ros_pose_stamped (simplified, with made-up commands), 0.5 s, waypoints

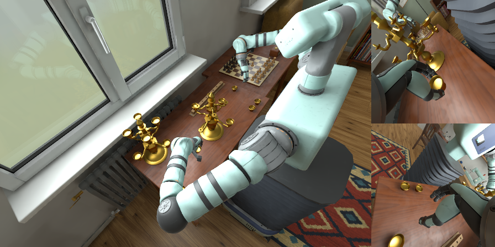R 408 -346 163, 0 0 -100, -70 71 0, 53, tips 13 6 104, 20 72 105, 5 72 105. L 353 204 101, 0 -2 -100, -22 97 -2, 31, tips 13 -16 104, 20 -60 105, 6 -60 105. Base. Camera 37 536 909, 46 -41 -79, -76 -64 -11
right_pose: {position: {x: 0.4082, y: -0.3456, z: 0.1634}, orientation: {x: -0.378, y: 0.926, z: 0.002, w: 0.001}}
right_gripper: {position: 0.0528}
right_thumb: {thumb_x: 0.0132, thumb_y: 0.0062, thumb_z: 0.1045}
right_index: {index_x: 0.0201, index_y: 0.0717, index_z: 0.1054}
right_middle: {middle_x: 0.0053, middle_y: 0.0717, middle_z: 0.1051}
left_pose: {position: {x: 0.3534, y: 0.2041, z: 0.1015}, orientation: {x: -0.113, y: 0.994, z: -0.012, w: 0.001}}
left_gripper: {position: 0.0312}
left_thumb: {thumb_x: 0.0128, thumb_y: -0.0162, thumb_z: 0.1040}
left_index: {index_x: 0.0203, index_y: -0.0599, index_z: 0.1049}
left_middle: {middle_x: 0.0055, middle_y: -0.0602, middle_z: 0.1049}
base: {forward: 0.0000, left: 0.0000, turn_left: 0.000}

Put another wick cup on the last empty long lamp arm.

right_pose: {position: {x: 0.4082, y: -0.3458, z: 0.1633}, orientation: {x: -0.381, y: 0.925, z: 0.002, w: 0.001}}
right_gripper: {position: 0.0529}
right_thumb: {thumb_x: 0.0132, thumb_y: 0.0065, thumb_z: 0.1044}
right_index: {index_x: 0.0201, index_y: 0.0714, index_z: 0.1054}
right_middle: {middle_x: 0.0053, middle_y: 0.0711, middle_z: 0.1050}
left_pose: {position: {x: 0.3846, y: 0.1383, z: 0.1923}, orientation: {x: -0.046, y: 0.998, z: -0.044, w: -0.004}}
left_gripper: {position: 0.0168}
left_thumb: {thumb_x: 0.0130, thumb_y: -0.0262, thumb_z: 0.1021}
left_index: {index_x: 0.0197, index_y: -0.0556, index_z: 0.1041}
left_middle: {middle_x: 0.0054, middle_y: -0.0536, middle_z: 0.1030}
base: {forward: 0.0002, left: 0.0002, turn_left: -0.001}
